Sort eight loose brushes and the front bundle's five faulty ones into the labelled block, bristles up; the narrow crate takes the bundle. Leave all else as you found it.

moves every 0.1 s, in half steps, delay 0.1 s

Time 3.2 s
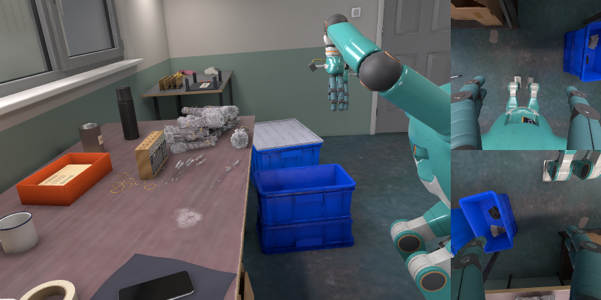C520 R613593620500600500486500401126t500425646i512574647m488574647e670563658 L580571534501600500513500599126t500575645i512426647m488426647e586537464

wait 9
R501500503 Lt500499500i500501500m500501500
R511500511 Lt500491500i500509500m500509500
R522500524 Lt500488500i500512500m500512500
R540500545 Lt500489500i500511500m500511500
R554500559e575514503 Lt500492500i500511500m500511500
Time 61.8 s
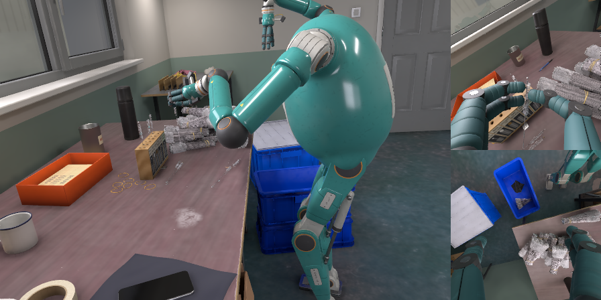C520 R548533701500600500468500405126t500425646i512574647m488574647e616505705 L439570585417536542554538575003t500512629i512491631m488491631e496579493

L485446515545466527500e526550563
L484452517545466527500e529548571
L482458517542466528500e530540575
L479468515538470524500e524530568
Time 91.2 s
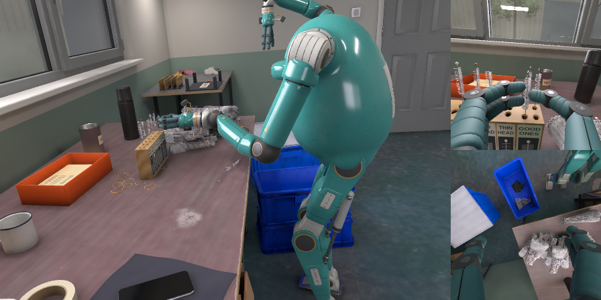C520 R548533701500600500468500405126t500425646i512574647m488574647e616505705 L422589584401497510510499599005t500513629i512491631m488491631e521602518

Lt500505500i500492500m500493500
hold
hold
L518496499i500498500
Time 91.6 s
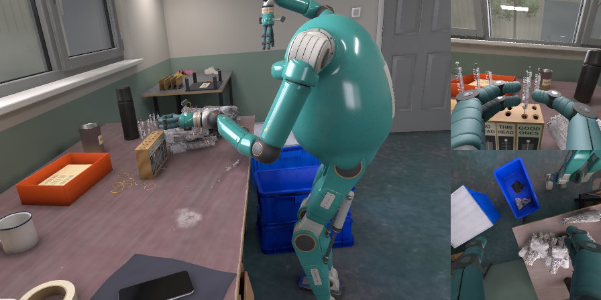C520 R548533701500600500468500405126t500425646i512574647m488574647e616505705 L422589584401497510510499599016t500518629i512484631m488484631e521602518

L536494496
L549496492498502499500
L550496490496504498500m500499500
L548500488488510493500e518506457
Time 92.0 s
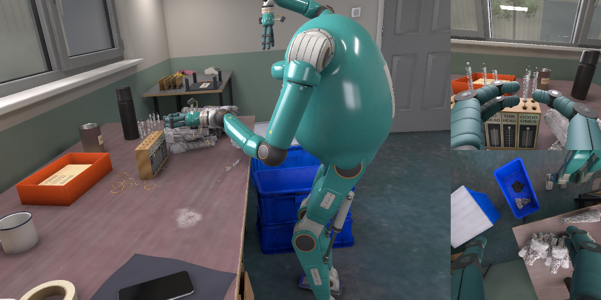C520 R548533701500600500468500405126t500425646i512574647m488574647e616505705 L432588583401498512512500599017t500518629i512483631m488484631e528605514

L547502485477520488500
L551506482469526485500
L553506481468530483500e488480415
L558508481466532482500e476468412
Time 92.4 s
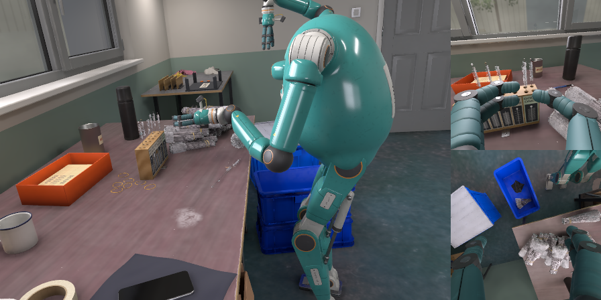C520 R548533701500600500468500405126t500425646i512574647m488574647e616505705 L443589580405513528530517594018t500518629i512483631m488483631e528603499

L558510481465532481500e469460418
L557512482465532481500e465456427
L557510482465532479500e458450435
L557510482463532478500
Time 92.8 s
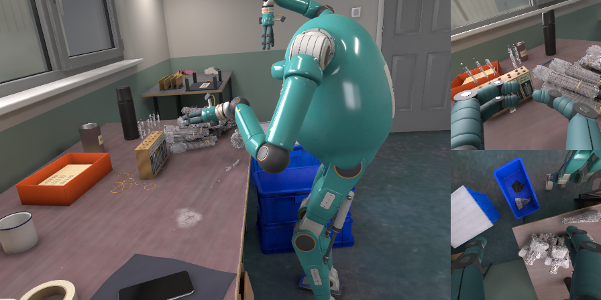C520 R548533701500600500468500405126t500425646i512574647m488574647e616505705 L456592576417536544555533577018t500518629i512483631m488483631e521594482

L555510482465532481500
L555514482465532481500
L553516483465532479500
L550520484463532478500e452442480
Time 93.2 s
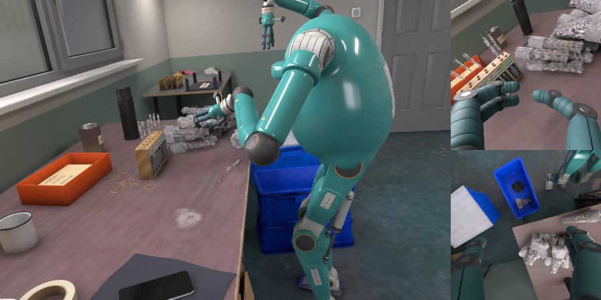C520 R548533701500600500468500405126t500425646i512574647m488574647e616505705 L469595572436559549576541551018t500518629i512483631m488483631e512582473

L549524486463532480500e453446489
L549530486463534478500e456452497
L549538486460534477500e458462507
L549542486458536476500
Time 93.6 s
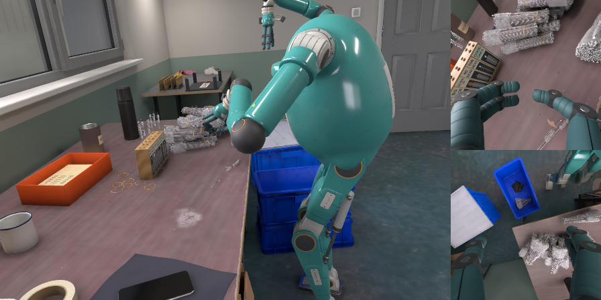C520 R548533701500600500468500405126t500425646i512574647m488574647e616505705 L480602569458581542591537518018t500518629i512483631m488483631e503572472

L547546487458538476500
L545554486458536476500
L544552488460536477500
L541550491462534478500
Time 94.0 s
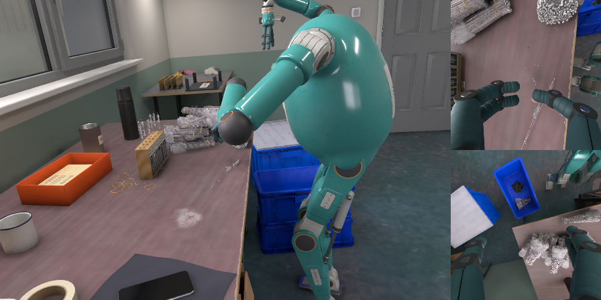C520 R548533701500600500468500405126t500425646i512574647m488574647e616505705 L491613565483596523596521483018t500518629i512483631m488483631e495569479

L538546492465532481500
L531538493472526484500
L522528494479518487500
L515516495488510493500
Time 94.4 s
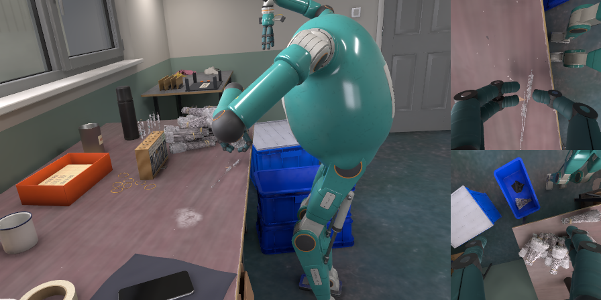C520 R548533701500600500468500405126t500425646i512574647m488574647e616505705 L498622563498600503592503461018t500518629i512483631m488483631e492571488

L507508499493506497500
L503504499
hold
hold
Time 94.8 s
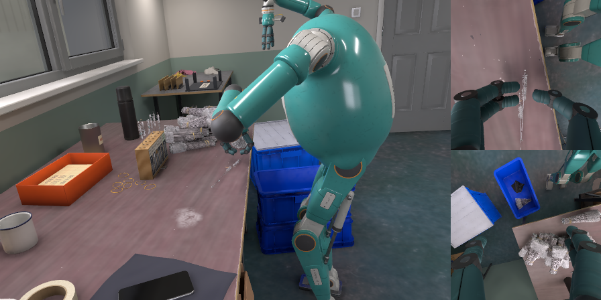C520 R548533701500600500468500405126t500425646i512574647m488574647e616505705 L499623563500600500591500459018t500518629i512483631m488483631e491571489

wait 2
L499516502
L497532501
L497540501
L497538503
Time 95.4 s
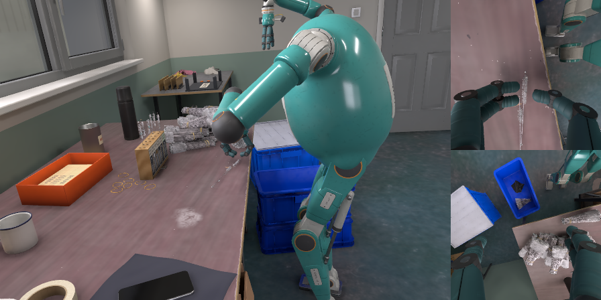C520 R548533701500600500468500405126t500425646i512574647m488574647e616505705 L498627563500600500591500459018t500518629i512483631m488483631e493573489

L497530501
L500520500
L500512500
hold
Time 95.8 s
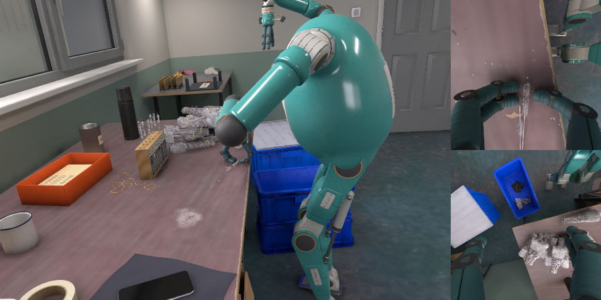C520 R548533701500600500468500405126t500425646i512574647m488574647e616505705 L498633563500600500591500459017t500518629i512484630m488483630e494575489

Lt500500501
Lt500496501i500504501m500504501
hold
Lt500496501i500505501m500504501
Lt500497500i500505500m500505500
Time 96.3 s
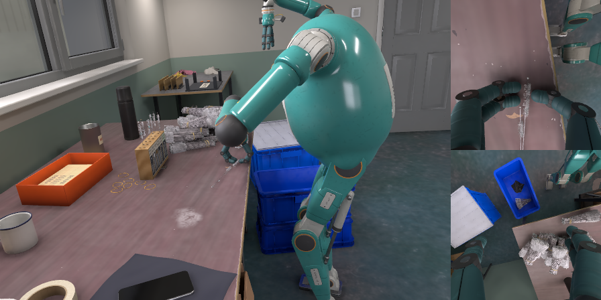C520 R548533701500600500468500405126t500425646i512574647m488574647e616505705 L498633564500600500591501459011t500515629i512487630m488486630e494575489

Lt500497500i500505500m500505500
Lt500500501i500505500m500505500
Lt500501500i500501500m500499500
Lt500498499i500501499m500501499
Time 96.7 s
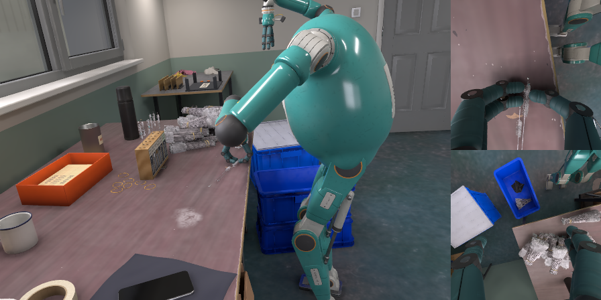C520 R548533701500600500468500405126t500425646i512574647m488574647e616505705 L498632564499600500591501459006t500514629i512490631m488490630e494575489

Lt500495497i500503498m500502498
Lm500503498
Lt500495498i500504499m500504499
hold
